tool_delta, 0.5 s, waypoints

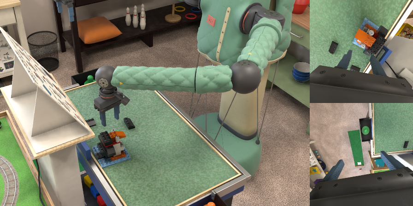R -421 827 1763, 0 100 0, 60 0 -80, 110. L -174 1038 1231, 0 100 0, -74 0 -67, 54. Base. Camera 1198, 0 61 79, 100 -1 0

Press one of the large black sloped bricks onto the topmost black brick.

R499500501500500500500 L475500503500501457523 B500500500
